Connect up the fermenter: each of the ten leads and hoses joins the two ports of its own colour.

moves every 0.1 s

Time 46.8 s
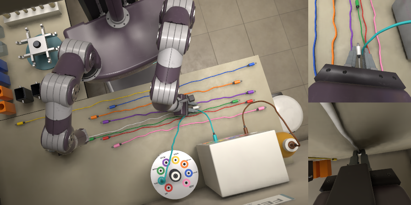C581 R379829246426564478528499404012e422724259 L549829298571570499500499400023e508719297

L502504504501499501500
hold
L501500503
L499496503501500500500
L492489503
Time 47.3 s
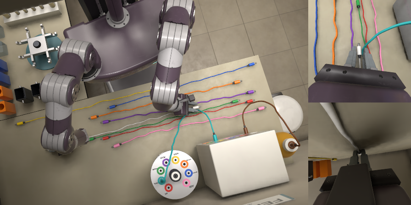C581 R379829246426564478528500404012e422724259 L549828298570571500501500400023e508718297

L483483502
L477482501
L476486501
L484491501
hold
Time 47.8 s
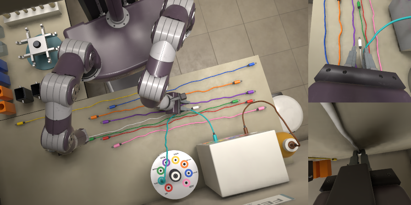C581 R379829246427564478528499404012e422723259 L540821299571571500500500400023e498711299

hold
hold
hold
hold
L511505499500502500497
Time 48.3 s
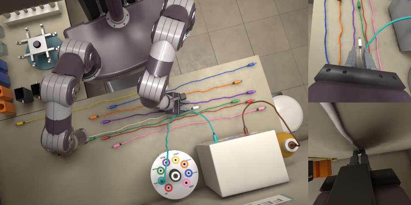C581 R379829246426564478528499404012e422724259 L540821299571571500501500400023e498711299

L521510498500504500500
L525514499500505500500
L523513500499505500500
L515508500499504500500
L506502500
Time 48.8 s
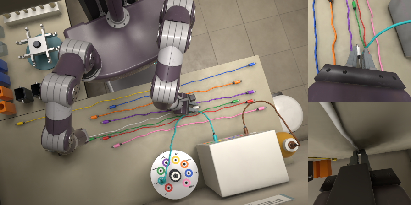C581 R379829246426564478528500404012e422724259 L550827298570571495493500400020e508716297

L502500500
L502500500
L502502500
L500504501
L500504501
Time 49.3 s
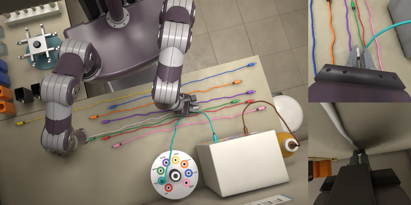C581 R379829246426564478528499404012e422724259 L551828297570571495493500400020e509718297

L500503501
L500503501
hold
L500502501
L500502501500500500480
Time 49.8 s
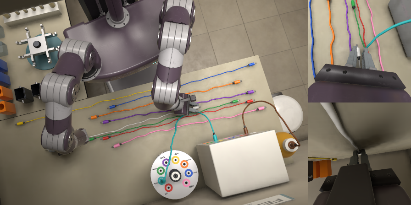C581 R379829246426564478528499404012e422724259 L551829297571571494493499400020e509719297

hold
L500503502501500501500
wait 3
L500500501500500500500
hold
hold
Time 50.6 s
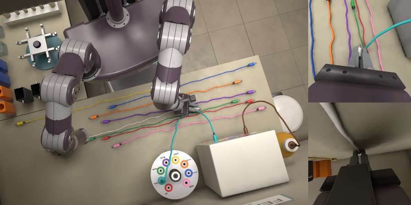C581 R379829246426564478528499404012e422724259 L550829297571570494493499400012e508719297

hold
L500499501
hold
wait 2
L500500501500500500511
L500501501
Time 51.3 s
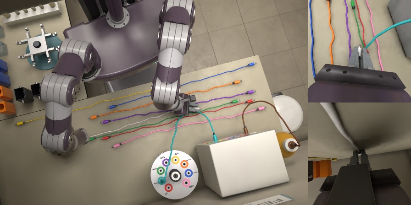C581 R379829246426564478528499404012e422724259 L550829297571570495493500400023e508719297

L501502502500500501500
L501502502
L500501502
L499497502
L496492502
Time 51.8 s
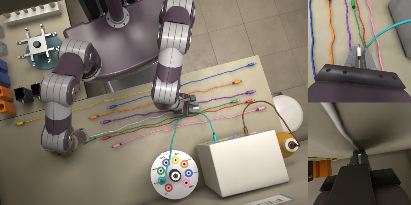C581 R379829246426564478528499404012e422724259 L550828297570571494493499400023e508718297

L489486502
L482483502
L477483502
L478487503
L486493502
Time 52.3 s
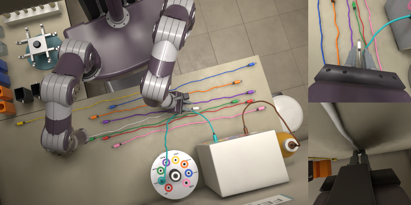C581 R379829246426564478528499404012e422724259 L541821298570571494493499400023e499711300

hold
L500499501
hold
hold
hold
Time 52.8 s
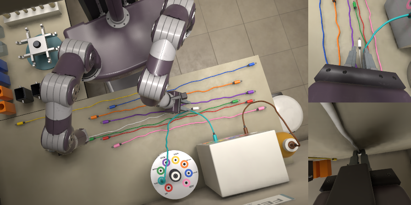C581 R379829246426564478528499404012e422724259 L540820298570571495493500400023e498710300

hold
hold
hold
L501497505500503500496
L501496509501506500500
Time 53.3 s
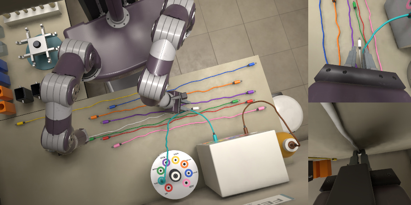C581 R379829246426564478528500404012e422724259 L540820299570571494491500400019e498710300

L503501511500507500500
L505507510500507500500
L508512506
L510514502
L509511496
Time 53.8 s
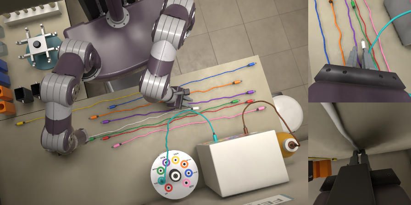C581 R379829246426564478528499404012e422724259 L543824302569571488483500402019e500714301

L506506491
L503502489
L503501490
L505501495
L508502498
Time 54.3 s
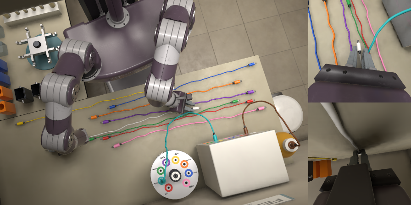C581 R379829246426564478528499404012e422724259 L546826298569571488483500402019e504716299

L510504500
L510505500
L507504501
L504503501
L501503501
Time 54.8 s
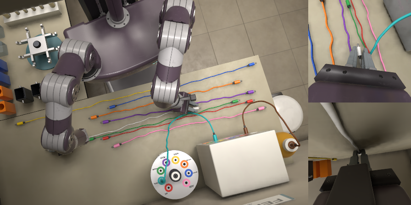C581 R379829246426564478528499404012e422724259 L550829297569571488483500402019e508718298

L500502501
hold
hold
L500499501500500499481
hold
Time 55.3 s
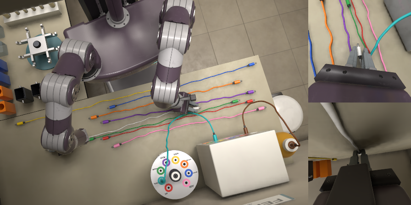C581 R379829246426564478528499404012e422724259 L550829297570571488483500402013e508719298

L500500500
hold
hold
hold
hold
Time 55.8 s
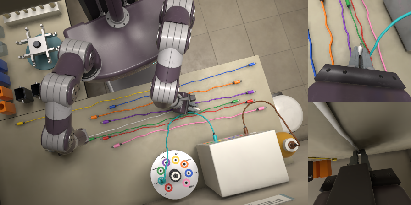C581 R379829246426564478528499404012e422724259 L550829297570571488483500402012e508719298

R501491503 L497494504
R504479503500501499500 L493486508500501500500
R510463502498503498500 L488476512501504500500
R517453502495506495500 L486471516502508501500
R527447501491512490500 L486470515504512503500
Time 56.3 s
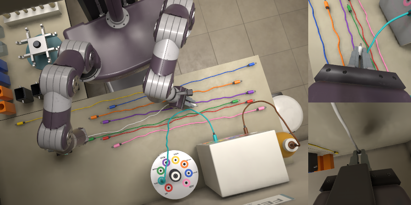C581 R384814246429568479522493403012e425709260 L544819302568572484474502403012e503711301

R536448500489516487500 L489472514507515505500
R543451498488517485500 L495474512508516508500
R547453497487518484500 L502476512508514512500
R549455496487518484500 L515477511506510514500
R550456496487518484500 L526477510503505514500
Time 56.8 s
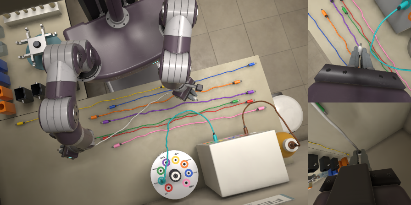C581 R408789245444581482487469406012e438678272 L545806308547586479452505413012e514690308

R552458496487518483500 L536477508498502511500e565466534
R554459495486518483500e514463537 L541478504494500508500e558473539
R555460495486518483500 L544479500491501504500
R555462494487518483500 L544479495489503500500
R557463492487518482500 L544477491489506496500
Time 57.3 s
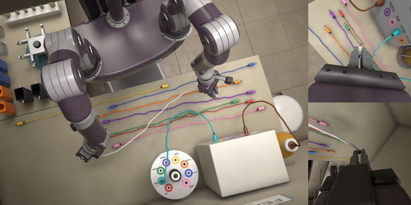C581 R436767242463590475448458426012e445659290 L567795307537586466448488415012e543676327

R558465492487518483500 L543475488490509494500
R560467492486518483500 L541474485492512492500
R560470493486517483500 L537475484494515490500
R563472492486518482500 L532478484496517488500
R564474491486518483500 L527482486498517487500
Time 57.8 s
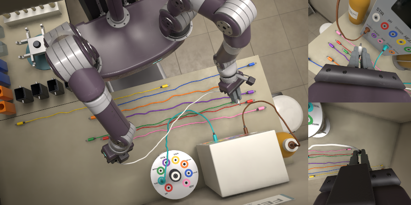C581 R468751238480590462417464458012e450652302 L586783299539575447427490433012e552672339

R565477490486517483500e509499504 L521485487501517487500e495504516
R565480490486517483500 L517488487503516488500
R565484490486517483500 L514490487504516488500
R567486488485517482500 L514492485504517489500
R566493487486516483500 L514499480504518490500
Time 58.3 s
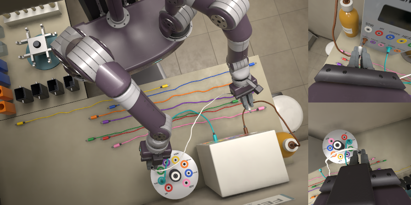C581 R502743233492583445401485493012e462656302 L595779291536570439410510458012e549675345

R563500485487515485500 L512505474503517492500
R550512482490512488500 L508512471502513495500
R533522481493507492500e518514492 L503516473501508498500e507522486
R515523484e513511491 L499514480e502520490
R503518490e508508492 L497508487e499514493
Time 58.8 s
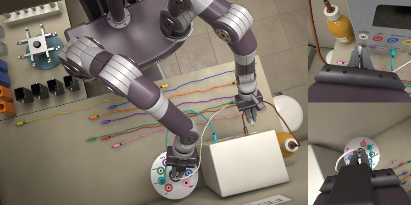C581 R521751225494577436400500508012e477667296 L599786278530570435405517475012e554684339

R499510495 L497504494
R499503499
hold
hold
hold
hold
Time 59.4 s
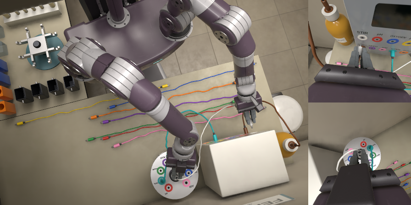C581 R521753224494577436400500508012e479668294 L599787277530570435405517474012e554686338

hold
hold
R497499500 L497498500
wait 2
R498499501
hold
R499500501500500499500 L499498500499500499500
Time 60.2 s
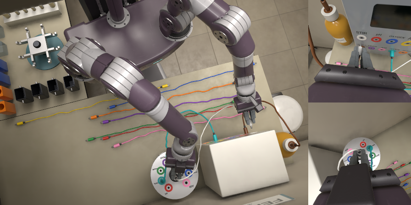C581 R520753224494577436400500508012e478668294 L598786277530570435405517474012e553686338

R500502501499500498500 L500498497496500498500
R500505502499500498500 L500498493493500498500
R500505502e501501500 L500499493494500499500e497511502
R499505501 L501498493e497507502
R498505501e501502499 L501498494e497505500
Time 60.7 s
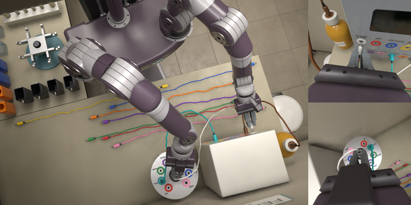C581 R521755224496576436400502508012e479669294 L599786274532564430405517473012e552690339

R498505500 L500499494e499503498
R499506500e501501498 L500498493e499503497
R499507501e504504498 L500499493
R498506501e503503498 L500498495
Re501502499
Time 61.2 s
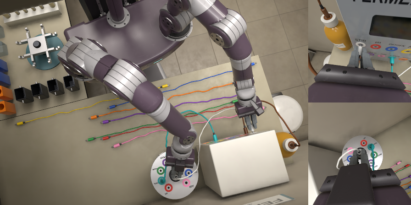C581 R521758224496576435400502508012e480671293 L600786271532565431405517473012e552691338

L500498497
hold
R498502501
R498504499502500500500 L501498495499500499500
R498507498 L502497492
R497510497503500501500 L503497488498500498500
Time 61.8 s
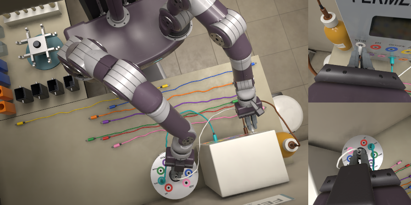C581 R521759224497576436400502508012e480671293 L600786271532565431405517472012e552692337

R496514496 L505496484497501498500
R496515496504501502500 L506496482496501498500
R495514495 L506496482
hold
R495515495 L505497486497500498500
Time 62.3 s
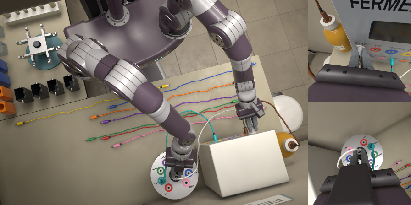C581 R521760224496577436400502508012e481672291 L600786269532564430405517473012e553693336

hold
hold
R496509497502500501500 L503498491498500499500
R497504500501500500500 L502498496499500500500
R498500501500500500500 L500499500
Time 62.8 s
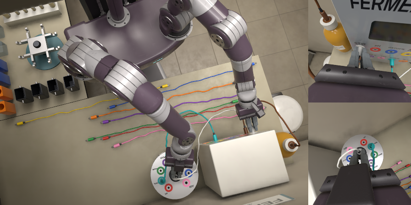C581 R521760224497577436400502508012e480672292 L600786269531565430405517473012e552692336

R499497501499501500500 L498499503500499500500
L498499503
hold
hold
R498498500499500500510 L498499501500500500510
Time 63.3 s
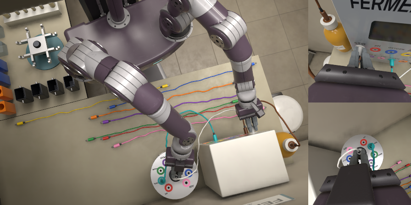C581 R521760224496577436400502509015e480671293 L600786269532564430405517472012e552692337

R498498501499500500506 L498498501500500500506
R498494508 L497494506
R498487515500499500500 L495490514
R494477526501497501500 L491486526502499499500
R489471536503495503513 L490485535506498499513
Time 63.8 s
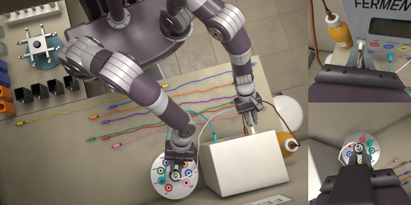C581 R520753232497577436400501506018e478666297 L598782277533565432406518472019e549687341

R483469542507488507500 L494491540512496499500
R479472543511482511500 L499500541519494500500
R475479540513479513500 L504508539522492500500
R472488538513479515500 L507512537523491499500
R468505528512479516500 L509516537523490499500
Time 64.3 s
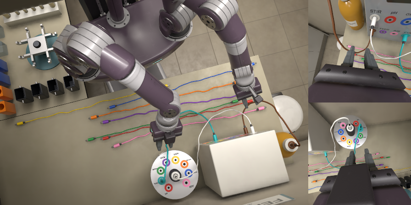C581 R508742252499586450406482471031e462652310 L600784297540583462410529469031e543681347

R466520518512479517500 L512519539523489499500e497515500
R468531507512479517500 L515522541522488499500e506516495
R472536500512479517500 L519525544521487498500e512518491
R475538497511480517500 L520528545518485497500e517520490
R477537496509480518500 L521530545514485496500e522522491
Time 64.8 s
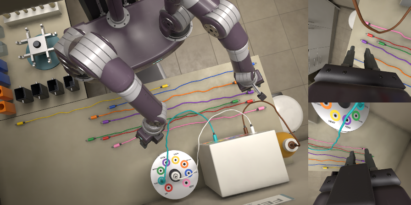C581 R493760254487593465432466435031e463654304 L608797319546589502418543462031e547689344

R478535496508479518500 L522531544510485495500
R478534497508479518500 L522532543505485495500e523528499
R478533499508480518500 L522532540500485494500
R478532500508481518500 L521534534495486493500
R479531502507480519500 L519535520490487491500
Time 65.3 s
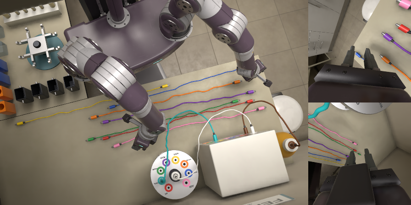C581 R482778252468590470474461411031e473665293 L620815338551585516434550443031e558705346

R479529504506480519500 L514532502486487490500
R479528506506480519500 L504517479482489490500
R479527508506480519500 L495502463480490490500
R480527509505480519500 L490493458479491491500
R482526510505480518500 L490491461479493491500
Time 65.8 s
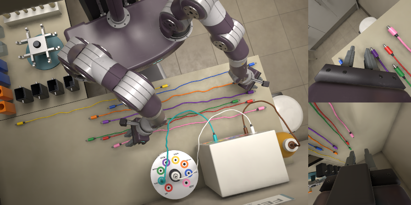C581 R472794256450578464521470407031e485680289 L620820325562578500455536418031e558713342

R485525509505480519500 L491491465478494491500
R487526508505480519500 L492491466478494491500
R490527505504480519500 L493491466478495491500
R492529501504480519500 L494492467478496491500e498508485
R497533497504483516500 L496497466481496492500
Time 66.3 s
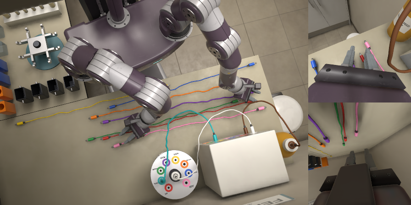C581 R467809258440562449560492420031e497701290 L617817307575563480468508406031e555714336

R500535494503486513500 L500503467485497493500
R502530493501492507500 L504508476492499496500
R502523494500497502500e507526495 L506511487e510514488
R501512497
L500502500
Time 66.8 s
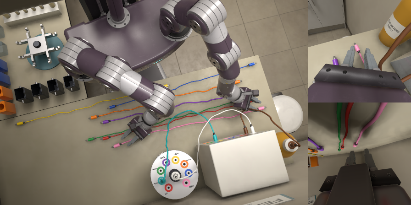C581 R469821255440557444567500426031e502719289 L620821298578557476470500405031e557722329

R499500501
hold
hold
hold
hold
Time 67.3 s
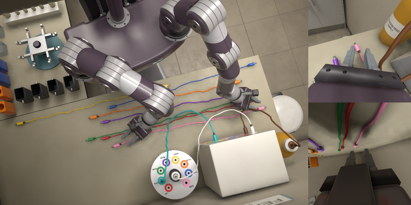C581 R468821256440557444567499426031e502719289 L619821298578557476470500405031e557722329

hold
L508507498499500500504
L517516496499499500500
L520518496
L516515497
